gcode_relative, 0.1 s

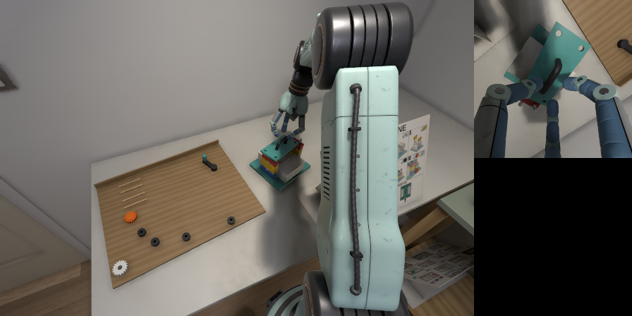R 399 -341 188, 0 19 -98, 99 16 3, 33, tips 0 -24 147, 21 12 146, -22 12 146. Base. Head -39 48. Camera 34 161 721, 52 -42 -74, -63 -78 0

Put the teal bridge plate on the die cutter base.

G91 G1 X0.3 Y0.8 Z-5.9 A0.0 B0.0 C0.0 S33.3
